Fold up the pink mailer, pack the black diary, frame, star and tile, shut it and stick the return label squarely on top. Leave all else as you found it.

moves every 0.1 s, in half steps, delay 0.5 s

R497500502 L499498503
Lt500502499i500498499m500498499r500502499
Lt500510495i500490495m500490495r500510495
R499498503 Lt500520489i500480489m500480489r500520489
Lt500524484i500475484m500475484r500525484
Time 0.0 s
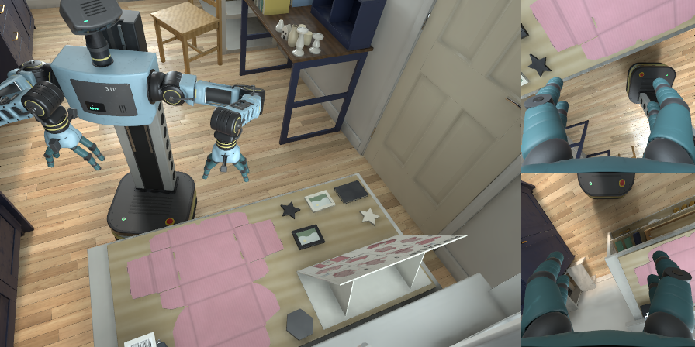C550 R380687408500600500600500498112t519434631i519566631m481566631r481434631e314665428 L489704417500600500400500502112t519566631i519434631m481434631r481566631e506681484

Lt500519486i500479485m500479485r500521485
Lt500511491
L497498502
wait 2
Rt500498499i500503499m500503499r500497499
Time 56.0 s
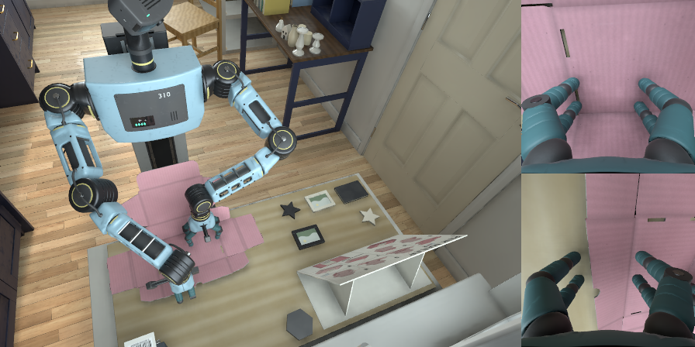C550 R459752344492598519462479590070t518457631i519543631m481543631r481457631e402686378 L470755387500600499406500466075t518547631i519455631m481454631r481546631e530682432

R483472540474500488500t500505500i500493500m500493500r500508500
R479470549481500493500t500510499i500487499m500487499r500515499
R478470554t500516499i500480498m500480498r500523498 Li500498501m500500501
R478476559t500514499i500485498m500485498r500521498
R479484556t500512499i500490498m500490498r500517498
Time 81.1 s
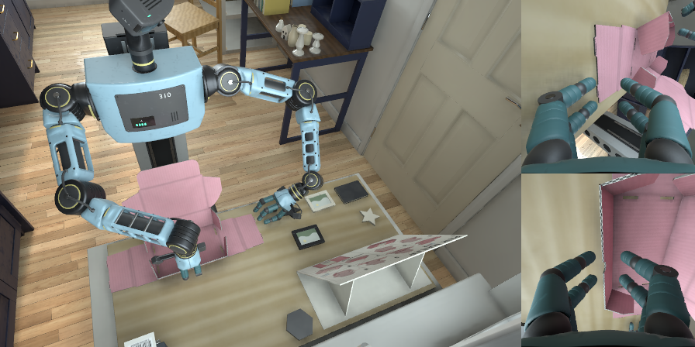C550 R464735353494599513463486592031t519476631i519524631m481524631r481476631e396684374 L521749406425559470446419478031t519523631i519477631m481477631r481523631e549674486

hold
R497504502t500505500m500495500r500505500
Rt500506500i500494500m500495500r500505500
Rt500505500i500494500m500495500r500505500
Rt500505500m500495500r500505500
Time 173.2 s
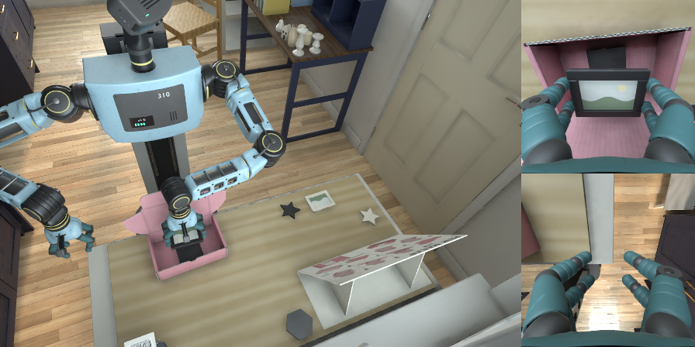C550 R384724358500600500407500464040t519472631i519528631m481528631r481472631e317664394 L459733375500600501405501468095t519555631i519444631m481445632r481556632e520678421

Lt500490502i500517503m500514502r500485502
Lt500497501i500505501m500505501r500495501
Lt500501500i500499500m500499500r500501500
Lt500503500i500497500m500497500r500503500
Lt500505500i500495500m500495500r500505500
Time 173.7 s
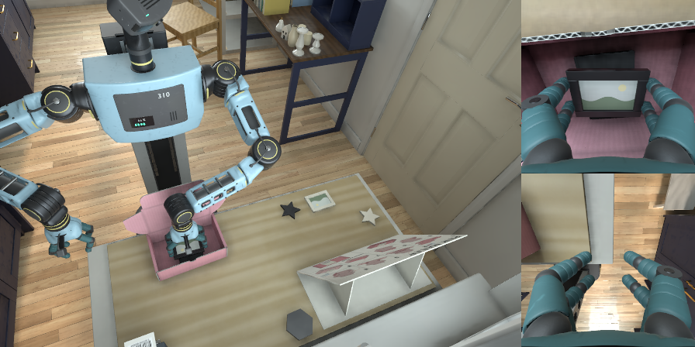C550 R384725358500600500407500464040t519472631i519528631m481528631r481472631e317664394 L459750375500600501405501468095t519555631i519444631m481445632r481556632e518684423

Lt500507500i500494500m500493500r500507500
Lt500505500i500496500m500496500r500504500
L501500502
L501494502t500494500i500506500m500505500r500495500
L501470502t500489500i500511500m500510500r500490500
L502438503t500489499i500511499m500510499r500490499
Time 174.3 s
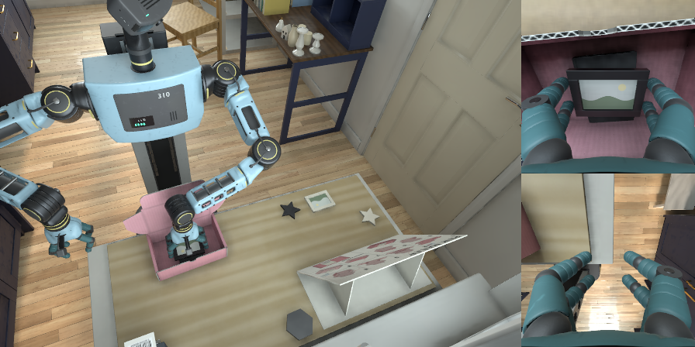C550 R384725358500600500407500464040t519472631i519528631m481528631r481472631e317664394 L459751375500600500405500468102t519559631i519441631m481441632r481559632e518685423

L515404505500502500500t500490499i500510499m500509499r500490499
L533386510t500489499i500511499m500509499r500490499
L569402520500506500500t500495500i500505500m500511500r500489500
L605434531502508499500t500494500i500506500m500504500r500495500
L631466538503510501500i500505500m500505500r500495500
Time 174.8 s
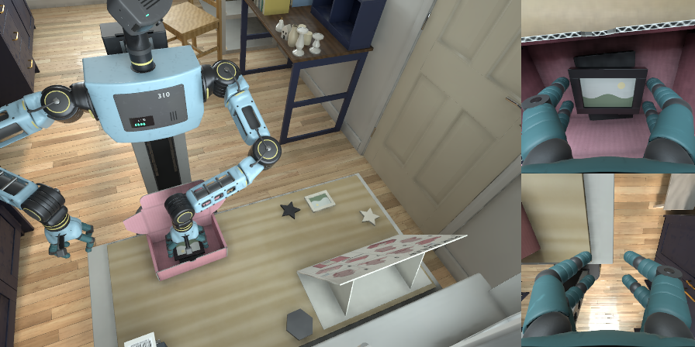C550 R384725358500600500407500464040t519472631i519528631m481528631r481472631e317664394 L459749375500600500405500468096t519556632i519444632m481443632r481557632e518684423

L641486543503510501500m500502500
L645496545502510499500t500493500i500511500m500510500r500490500
L644500548502508499500t500497500i500504500m500503500r500497500
L641500555502508499500t500500501i500499500m500501500r500500499
L637500562502510499500t500503500i500496500r500503500
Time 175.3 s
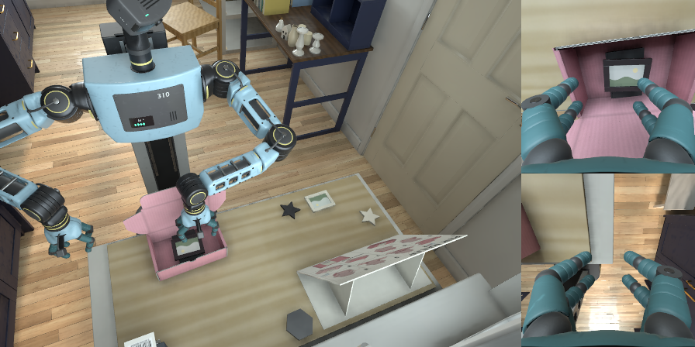C550 R384725358500600500407500464040t519472631i519528631m481528631r481472631e317664394 L471730379500600499404500472074t519544631i519455631m481455631r481545631e528676427

L632500573502510499500
L627500580502510499500
L623500585502508499500
L621500586502508499500
L620500587502510499500
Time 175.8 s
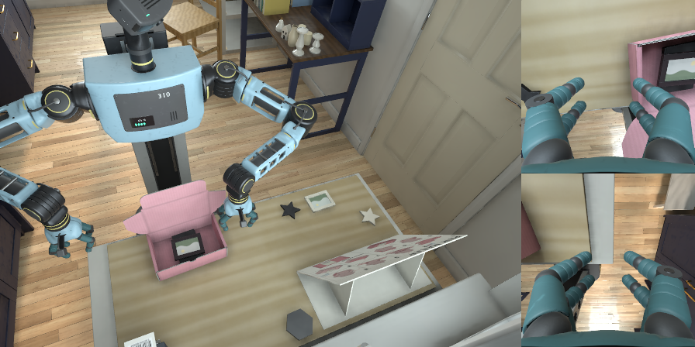C550 R384724358500600500407500464040t519472631i519528631m481528631r481472631e317663394 L502729389500600500402500478064t519540631i519461631m481460631r481540631e545671449

L616500585500510500500
L598500573
L573500555500504500500
L542498533501502497500
L519498514
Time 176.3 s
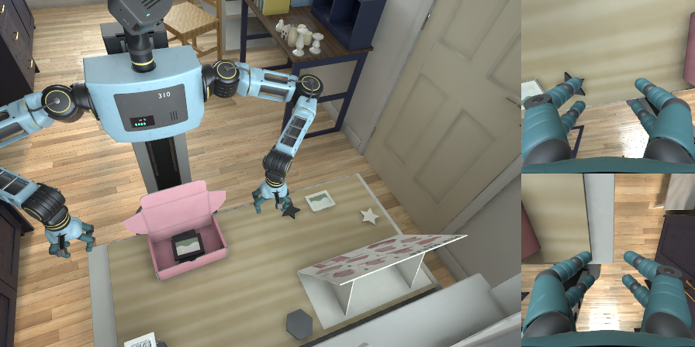C550 R385724359500600500407500464040t519472631i519528631m481528631r481472631e317664394 L527729404500600500401500485068t519542631i519459631m481459631r481542631e552663476

hold
hold
hold
hold
hold
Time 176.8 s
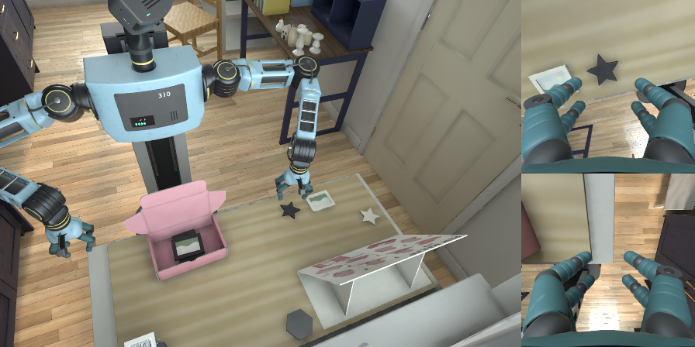C550 R385724359500600500407500464040t519472631i519528631m481528631r481472631e317664394 L546729419499600500401499490068t519542631i519458631m481459631r481542631e550657493

L497500502
L496500500
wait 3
L498520501500502500500t500498500i500502500m500501500r500498500
L499542498t500499500i500501500m500500499r500499500
L501570497500502500500m500500499
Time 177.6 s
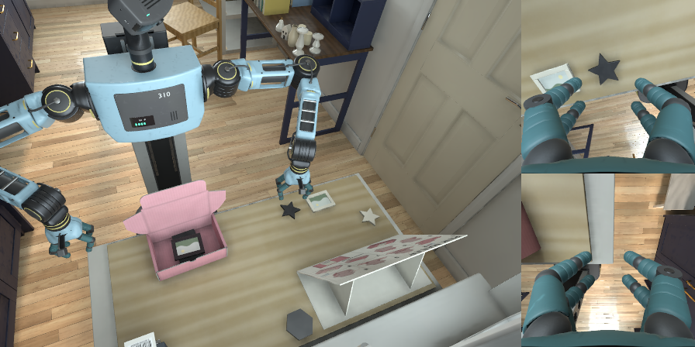C550 R385724359500600500407500464040t519472631i519528631m481528631r481472631e317664394 L547729419500600500401500490068t519542631i519458631m481459631r481542631e550657494

L501588497500502500500m500499500
L499598498m500500501
L498598501
L498578501
L498552501t500494500i500506500m500506500r500494500
L498526501t500488500i500512500m500511499r500488500
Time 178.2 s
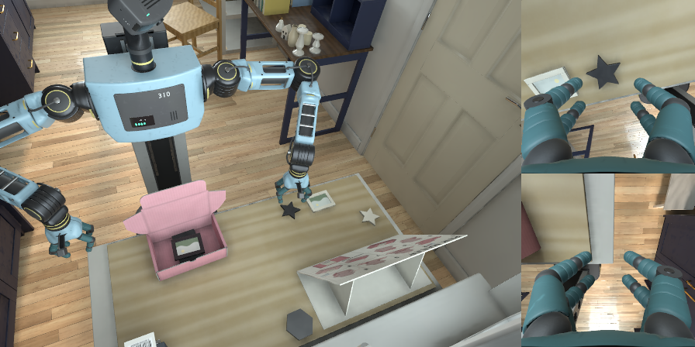C550 R385724359500600500407500464040t519472631i519528631m481528631r481472631e317664394 L547736419500600501400500491066t519541631i519459631m481459631r481541631e550658492

Lt500488500i500512500m500511499r500488500
Lt500489500i500512500m500512500r500488500
Lt500497499i500505499m500505499r500494499
Lt500493498i500512497m500511497r500487497
Lt500488497i500520495m500518495r500480495
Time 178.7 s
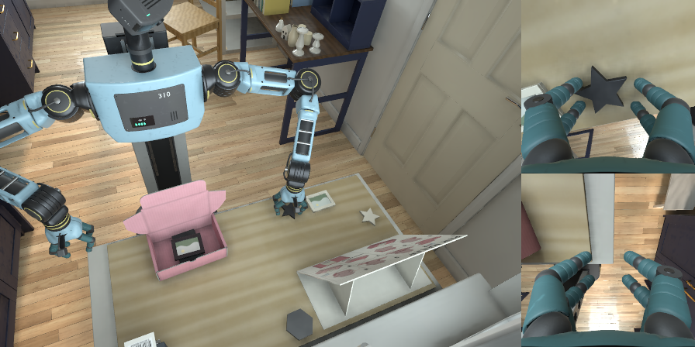C550 R385724359500600500407500464040t519472631i519528631m481528631r481472631e317664394 L546753418500600501400500492066t519541631i519459631m481459632r481541631e551664486

Li500520495m500519495r500480495
hold
Lr500482495
L501496502m500517496
L501470502
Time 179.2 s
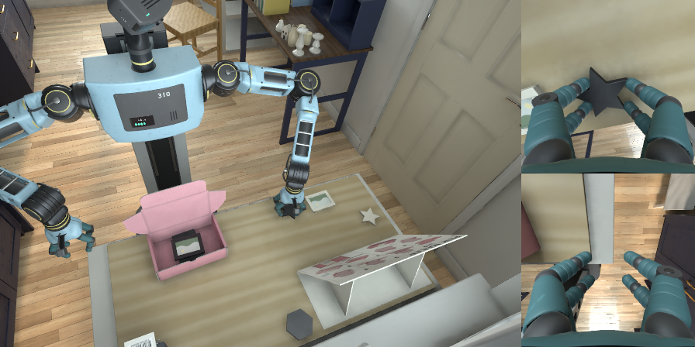C550 R385724359500600500407500464040t519472631i519528631m481528631r481472631e317664394 L546755418500600500400500491044t519529631i519469631m481470631r481531631e551665486

L498434501
L492396495
L481374488
L451384467
L418412446
L392448427e509524414
L378476416
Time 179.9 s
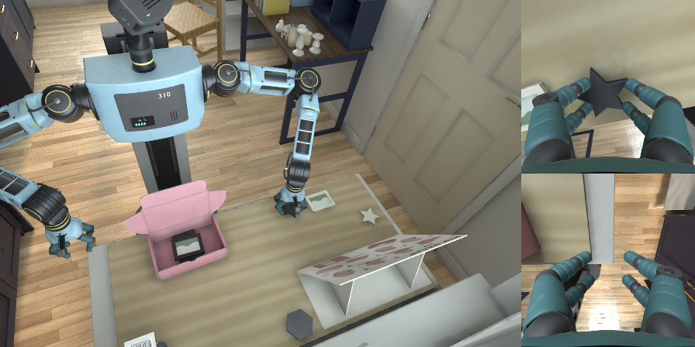C550 R385724358500600500407500464040t519472631i519528631m481528631r481472631e317664394 L547751418500600500400500491041t518528630i519471631m481472630r481528630e551663487

L374490414
L371496416
L367496421
L362498429
L358496436498502501500r500484496
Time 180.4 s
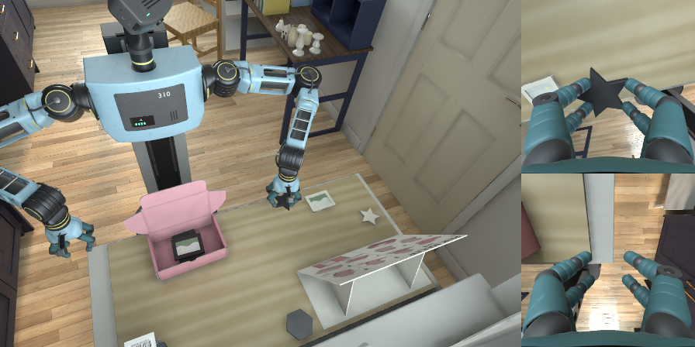C550 R385724359500600500407500464040t519472631i519528631m481528631r481472631e317664394 L535730410500600500400500491041t518528630i519471631m481472630r481528630e552662483

L356496445
L352494454
L351494460
L350494462
L354494465
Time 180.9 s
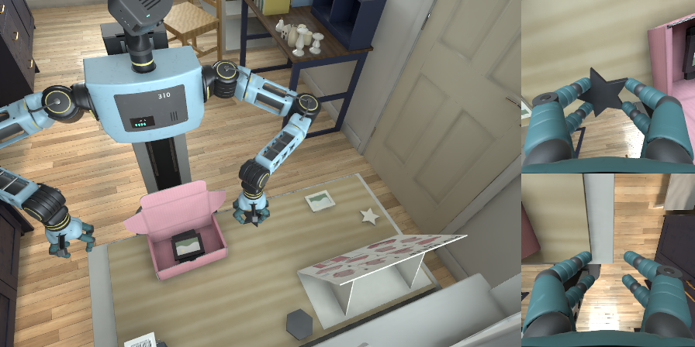C550 R385724358500600500407500464040t519472631i519528631m481528631r481472631e317664394 L507729391501600501400501491041t518528630i519471631m481472630r481527630e548670455

L377494471
L409496480
L449496490
L479498497
hold
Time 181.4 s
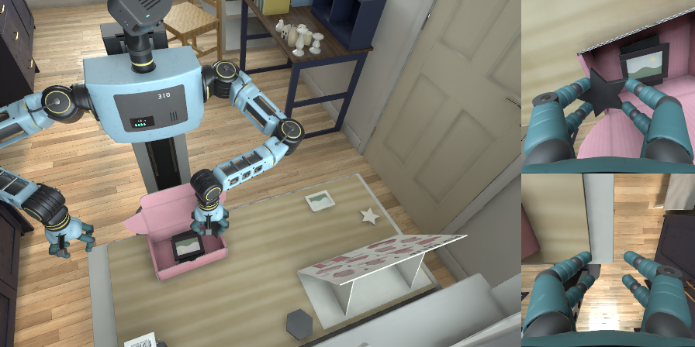C550 R384724358500600500407500464040t519472631i519528631m481528631r481472631e317664394 L478728381501600501400501492041t518528630i519471631m481472630r481527630e532675430

hold
hold
hold
hold
hold
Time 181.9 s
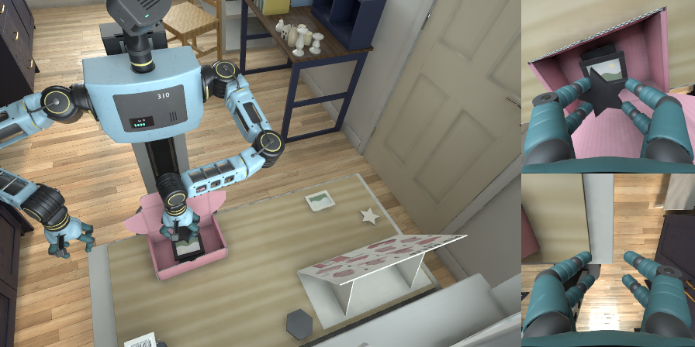C550 R384725358500600500407500464040t519472631i519528631m481528631r481472631e317664394 L457727375501600501400501492041t518528630i519471631m481472630r481527630e519676419

L504500502
hold
hold
L502498503
hold
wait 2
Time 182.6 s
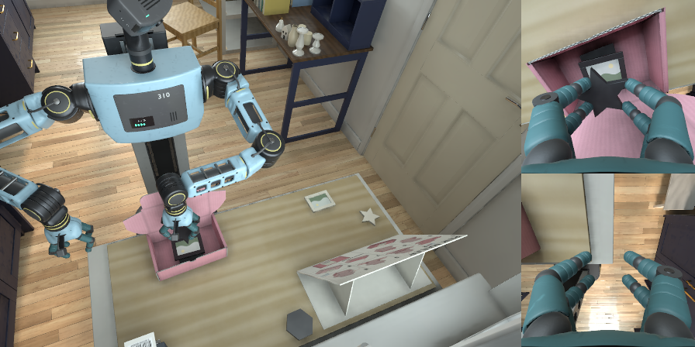C550 R384725358500600500407500464040t519472631i519528631m481528631r481472631e317664394 L457727375500600500400500492041t518528630i519471631m481471631r481528631e519676419

L501526502
L503556501
L503590501
L501608502
L500592504
L500564504
L502532503i499519495m499518495r499483496
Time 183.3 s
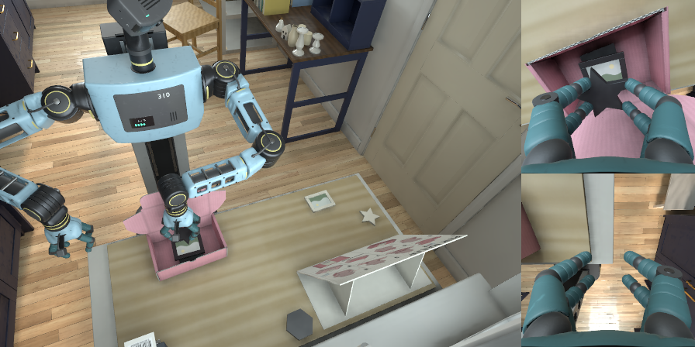C550 R384724358500600500407500464040t519472631i519528631m481528631r481472631e317664394 L457728375500600500400500492041t518528630i519471631m481471631r481528631e519676420

Lt501491498i499514496m499514496r499487497
L501502502t500497499i500505499m500505499r500496499
Lt500501500i500499500m500499500r500501500
Lt500503500i500497500m500497500r500503500
Lt500505500i500495500m500495500r500505500
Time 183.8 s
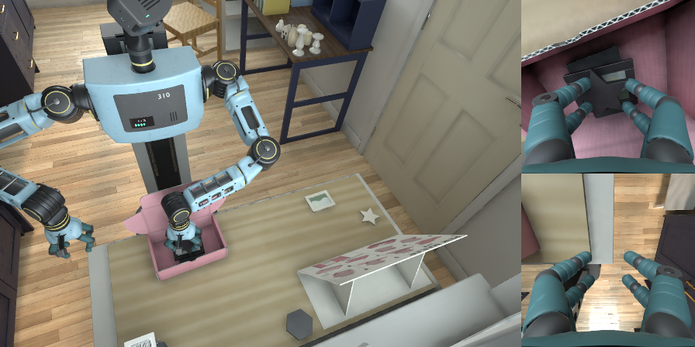C550 R384725358500600500407500464040t519472631i519528631m481528631r481472631e317664394 L457747375500600501400500492041t518528630i519471631m481471631r481528631e517683422

Lt500508500i500492500m500492500r500508500
Li500494500m500494500
Lr500504500
L501494502t501495500i500505500m500505500r500495500
L501468502t501495500i500505500m500505500r500495500
L505436504500498500500t500495500r500495500
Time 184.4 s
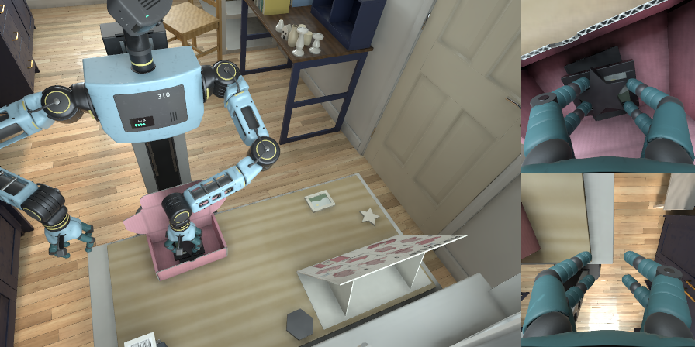C550 R384725358500600500407500464040t519472631i519528631m481528631r481472631e317664394 L457749375500600500400500492046t518531630i519469631m481469631r481531631e517684422

L525406510500496500500t500495500i500505500m500505500r500495500
L553396516500492500500i500505500m500505500r500495500
L593418526500488500500t500500501i500501500m500501500r500498500
L624452535502486499500t500496500i500507499m500507499r500493499
L644480541502486499500t500500501i500501500m500501500r500499500
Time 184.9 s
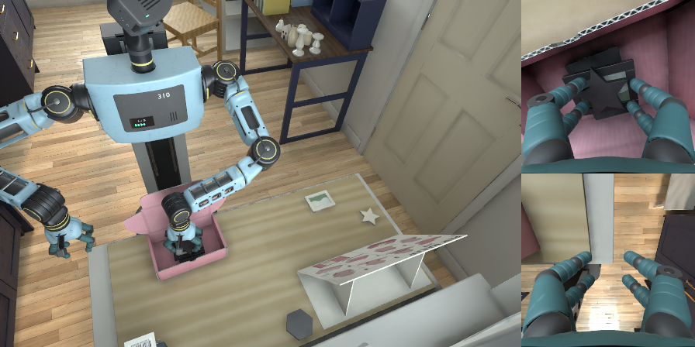C550 R384725358500600500407500464040t519472631i519528631m481528631r481472631e317664394 L457747375500600500400500492052t519534630i519466631m481466631r481534631e517683422

L649492545502484499500t500494499i500508499m500508499r500492499
L650496549502484499500t500499500i500499500m500499500r500501500
L645496557502484499500i500499501
L640492572502484499500i500497501m500497501
L631488587502484499500
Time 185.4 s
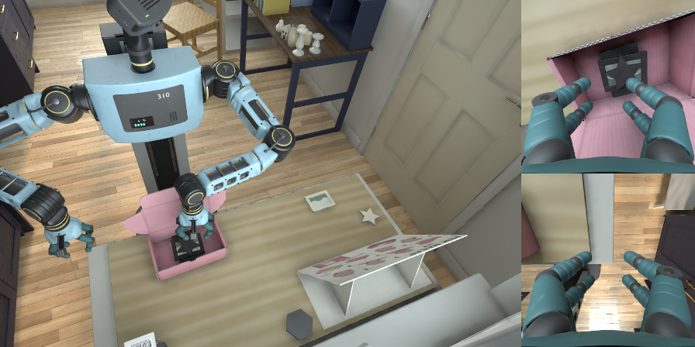C550 R384725358500600500407500464040t519472631i519528631m481528631r481472631e317664394 L470730378500600499401500486044t519530631i519471631m481471631r481529631e530676428

L619484602502484499500
L605482609502486499500
L583482597502488499500
L560486576503490501500
L536492546
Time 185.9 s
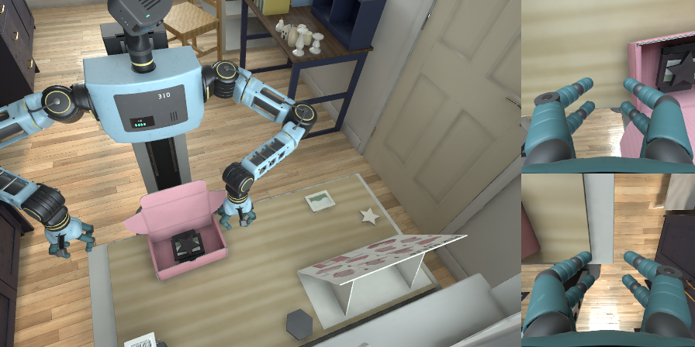C550 R384725358500600500407500464040t519472631i519528631m481528631r481472631e317664394 L502728389500600499403500475039t519527631i519473631m481473631r481527631e547671452

hold
hold
L499500503502500499500
hold
hold
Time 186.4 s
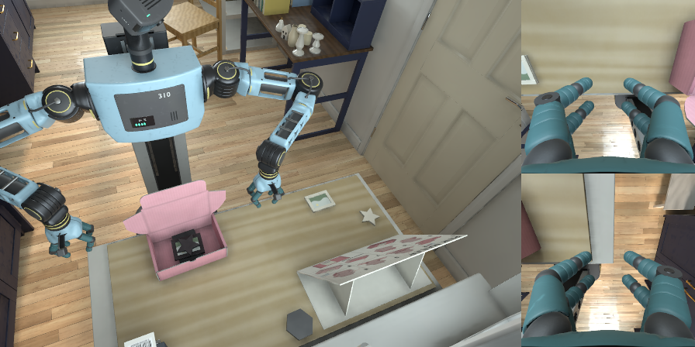C550 R385724359500600500407500464040t519472631i519528631m481528631r481472631e317664394 L523725410500600499406500465039t519527631i519472631m481472631r481527631e552662481

R467496507500524500500t500488500i500512500m500513500r500487500
R432494512500550500500t500476500i500524500m500524500r500475500
R391490519500578500500t500477500i500524500m500524500r500476500
R365486527500596500500
R350484529500608500500
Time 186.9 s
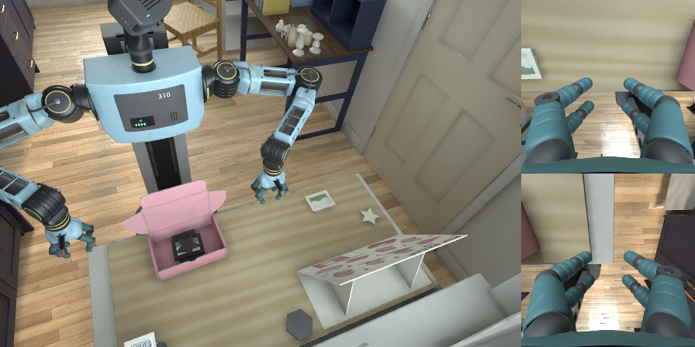C550 R385724358500600500407500464040t519472631i519528631m481528631r481472631e317664394 L525725412500600500407500464039t519527631i519472631m481472631r481527631e552661483

R345484528500614500500e485398618
R345484528500614500500e499418610
R345484528500614500500r500499500e507436600
R343484529501614502500e511448585
R347484528501610502500e513462570
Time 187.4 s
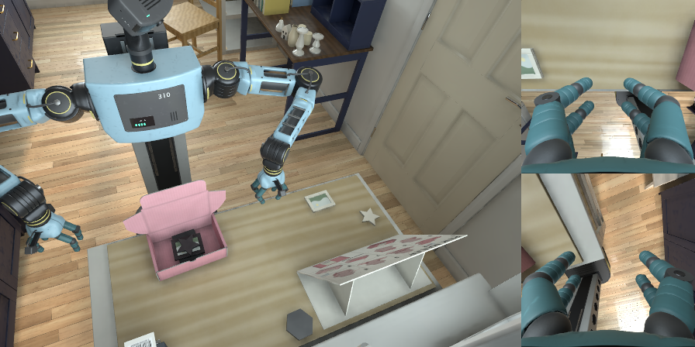C550 R369723361500600500400500502085t519448631i519550632m481550631r481450631e310651407 L525725412500600500407500464039t519527631i519472631m481472631r481527631e552661483

R373486524501592502500
R405490518501570502500
R445494511501540502500
hold
R492498503
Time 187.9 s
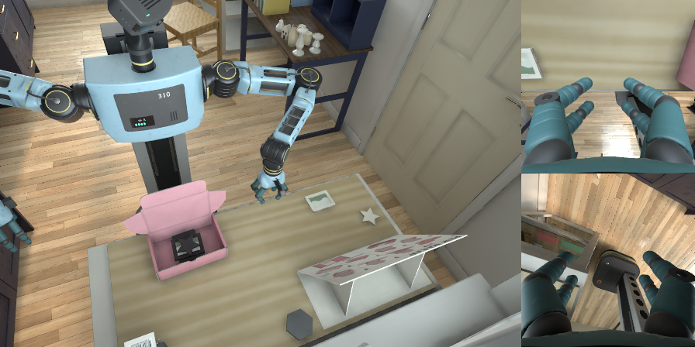C550 R335720366501600500437501577090t519447631i519553631m481553631r481447631e309632431 L525725412500600500407500464039t519527631i519472631m481472631r481527631e552661483

hold
hold
R501500502500500500500
B500501503
B498503512
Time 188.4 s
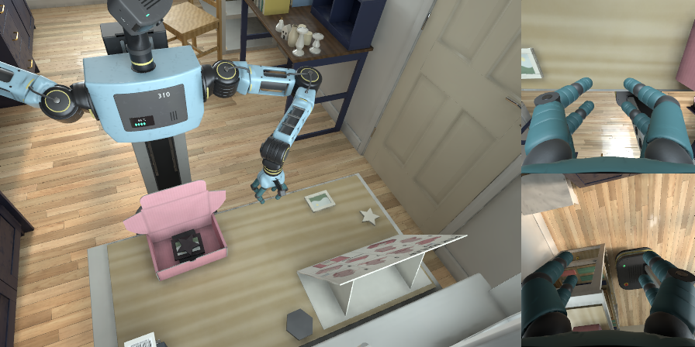C550 R316718369501600500480500598090t519447631i519553631m481553631r481447631e310629438 L525725412500600500407500464039t519527631i519472631m481472631r481527631e552661483

B496506524
B495508536
B493511547
B491513557
B490515565
B489516571
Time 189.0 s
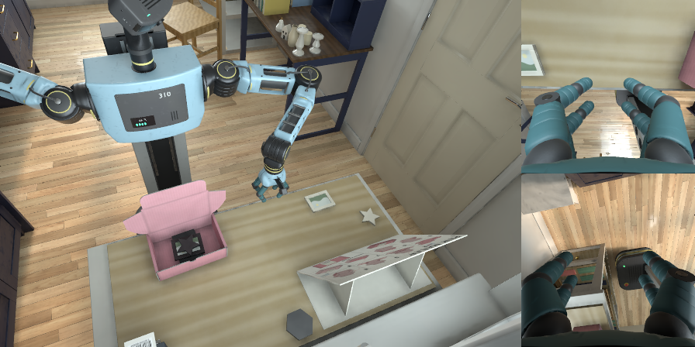C550 R319719367500600500478500598090t519447631i519553631m481553631r481447631e311629436 L526725415500600501408500462039t519527631i519472631m481472631r481527631e552661486

B488517574
B488518576
B488517575
B489516572
B490515568
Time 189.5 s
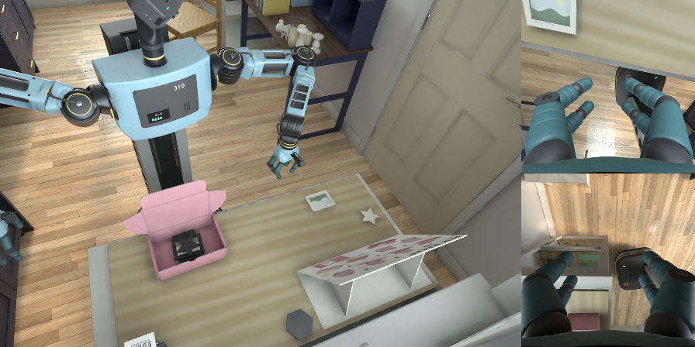C550 R346718355500600500459500591090t519447631i519553631m481553631r481447631e324629422 L540725445500600500417500444039t519527631i519472631m481472631r481527631e551661516

B491514561
B492512551
B494510541
B496507530
B497504517
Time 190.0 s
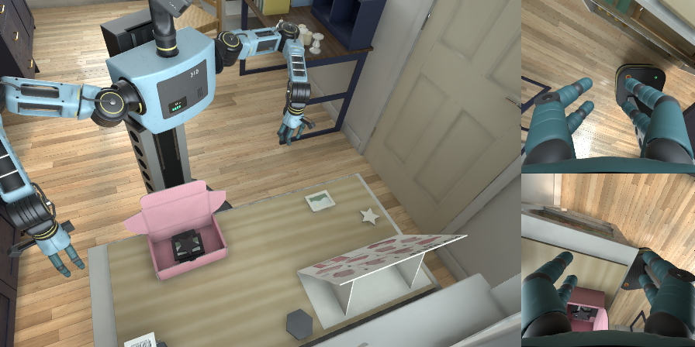C550 R383718349500600500437500578090t519447631i519553631m481553631r481447631e346629406 L548725484500600500434500425039t519527631i519472631m481472631r481527631e538661560

B499501507
B502499509
B506498520
B509498534
B512497545
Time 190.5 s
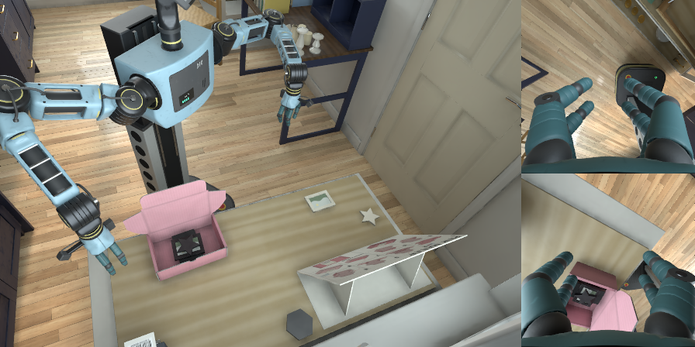C550 R411718350500600500424500564090t519447631i519553631m481553631r481447631e363629400 L547725514500600500450500414039t519527631i519472631m481472631r481527631e524661585

B515496555
B517495563
B519495570
B520495574
B520495576
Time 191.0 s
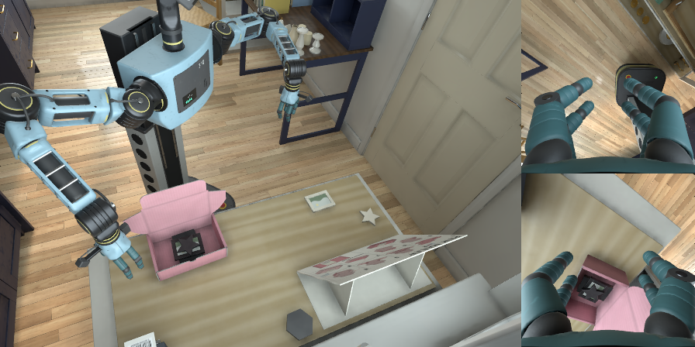C550 R424718347500600500419500558090t519447631i519553631m481553631r481447631e371629394 L547725521500600500457500410039t519527631i519472631m481472631r481527631e519661590

B520495576
B519496573
R497498502 B518496568
B516496562
B514496554
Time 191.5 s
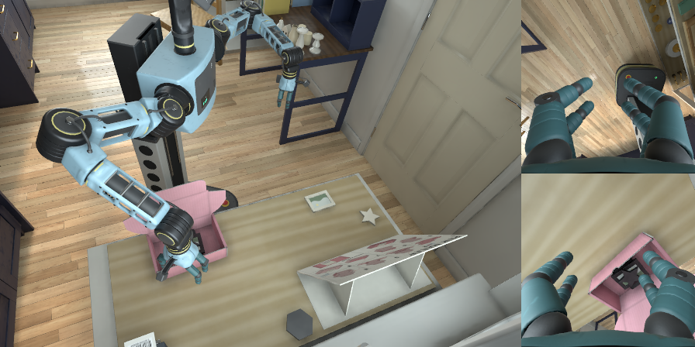C550 R470718343500600500407500536090t519447631i519553631m481553631r481447631e405629376 L544725543500600500481500402039t519527631i519472631m481472631r481527631e501661602

B512496543
B509497532
B505499520
hold
hold
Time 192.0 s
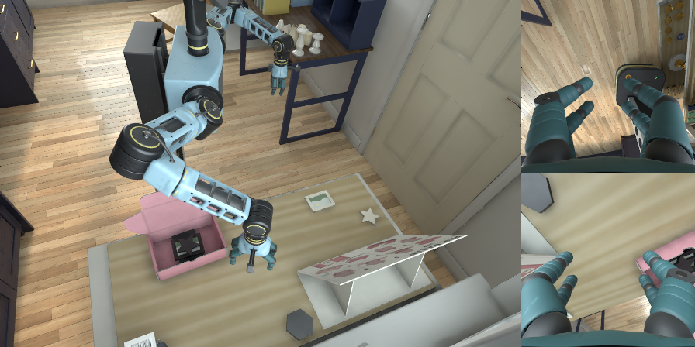C550 R515718352500600500401500510090t519447631i519553631m481553631r481447631e445629367 L536725564500600500507500400039t519527631i519472631m481472631r481527631e478661610

hold
hold
hold
hold
hold
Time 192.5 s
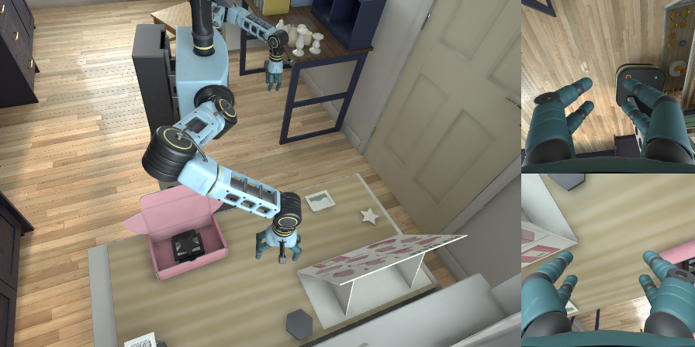C550 R529718357500600500400500502090t519447631i519553631m481553631r481447631e462628366 L532725570500600500515500401039t519527631i519472631m481472631r481527631e468661612

R498500497
R505506478500502500500
R515514453
R526524422500504500500
R533530399499506498500
R538532388499508498500
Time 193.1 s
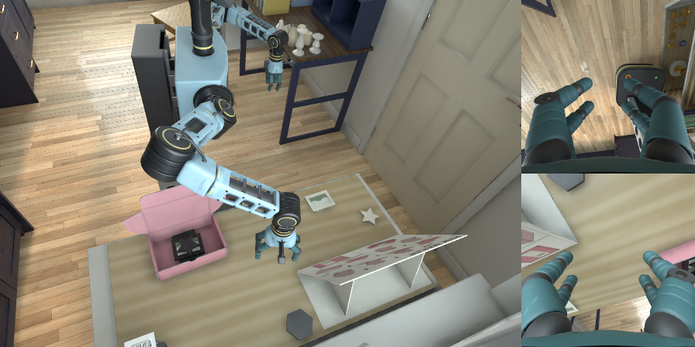C550 R529718357500600500400500502090t519447631i519553631m481553631r481447631e461629366 L532725570500600500515500401039t519527631i519472631m481472631r481527631e468661612

R544532387497508499500
R551530390497508499500
R556526394497508499500
R550520411
R539514435496504498500
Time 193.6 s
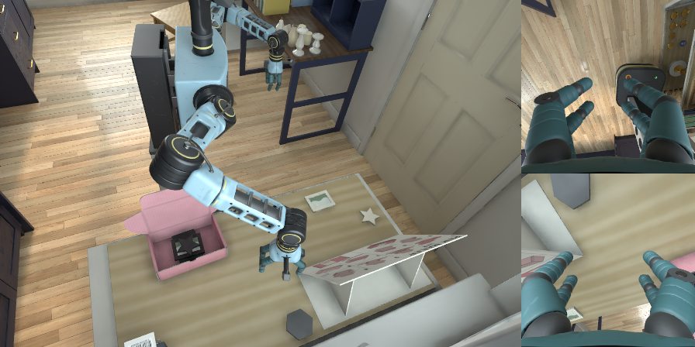C550 R532721348500600501400499504090t519447631i519553631m481553631r481447631e467633363 L532725570500600500515500401039t519527631i519472631m481472631r481527631e468661612

R522506464
R509500485
hold
hold
hold
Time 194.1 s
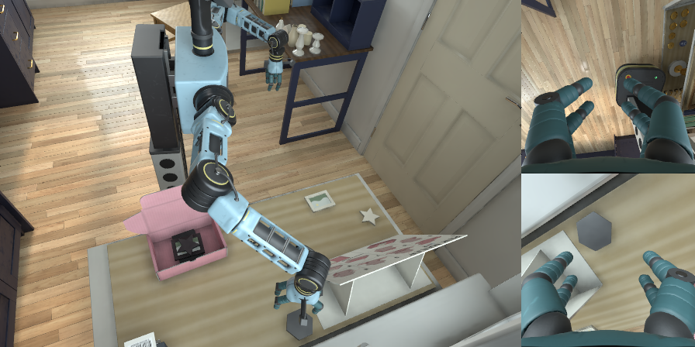C550 R544728322499600502400499510090t519447631i519553631m481553631r481447631e483646359 L532725570500600500515500401039t519527631i519472631m481472631r481527631e468661612

R502520499500502500500m500499500r500501500
R504544495
R507572493500502500500
R509588492
R509598492497502499500
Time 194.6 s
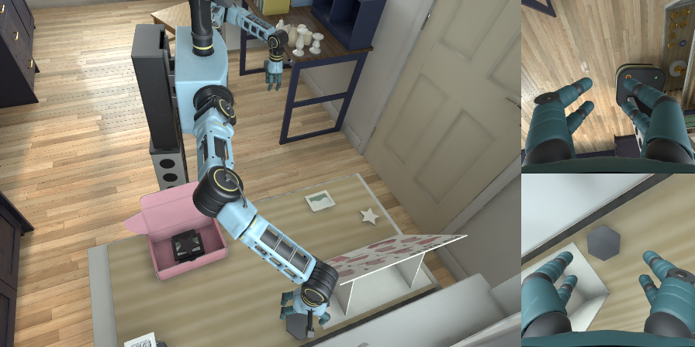C550 R547729318500600500401500511090t519447631i519553631m481553631r481447631e487650359 L532725570500600500515500401039t519527631i519472631m481472631r481527631e468661612

R505598497
R501580497
R498554501t500507500i500494500m500494500r500506500
R498526501t500512500i500488500m500488500r500512500
R498510501m500489500
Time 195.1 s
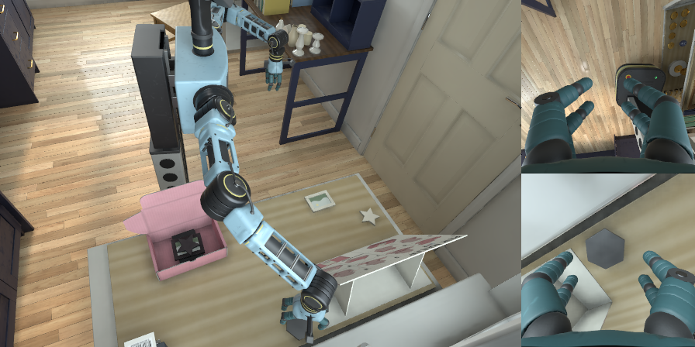C550 R549740317500600501401500512090t519447631i519553631m481552631r481447631e493655359 L532725570500600500515500401039t519527631i519472631m481472631r481527631e468661612

Rt500504500i500494500m500494500r500506500
R498502501500500500500t500506500i500488500m500487500r500511500
Rt500511500i500481500m500479499r500519499
Rt500512500i500480499m500478499r500521499
Rt500512500
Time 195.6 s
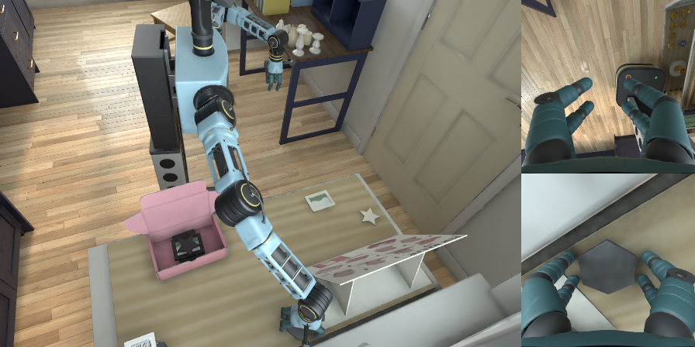C550 R550756316500600500401500513081t519453631i519549631m481548631r481452631e500665362 L532725570500600500515500401039t519527631i519472631m481472631r481527631e468661612

R500500500i500482499
R500482500
R495456503
R476416511
R452386526
R431380551e390388492
R421390581e384392505
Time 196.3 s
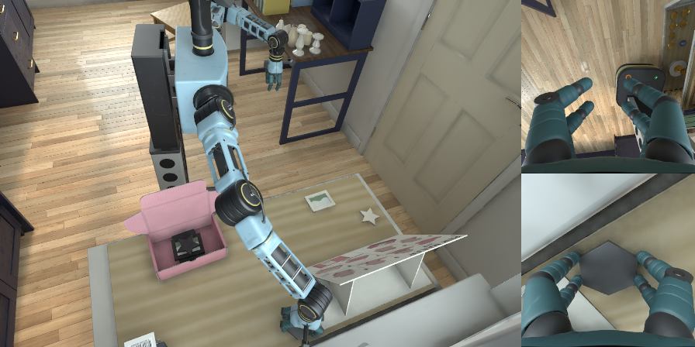C550 R550755316500600500401500513070t519457631i519544631m481544631r481456631e500665362 L532725570500600500515500401039t519527631i519472631m481472631r481527631e468661612

R428414610503498501500
R442432632503490501500
R455446645504472502500
R465454653504452502500
R476460655504438502500e452462526
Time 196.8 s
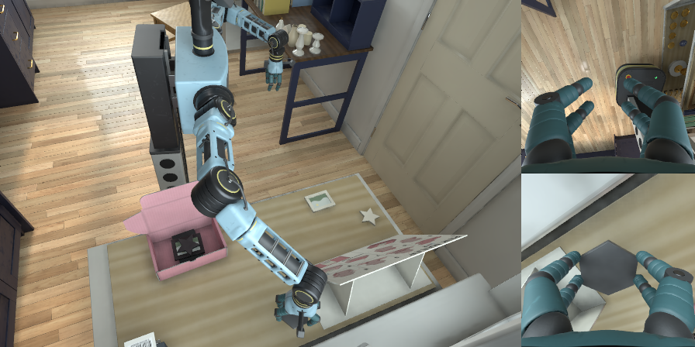C550 R542737321500600499401501513070t519457631i519544631m481544631r481456631e487649359 L532725570500600500515500401039t519527631i519472631m481472631r481527631e468661612

R488464657504430502500
R512470653504430502500
R536478650503430501500
R562486643503430501500
R581494635503430501500
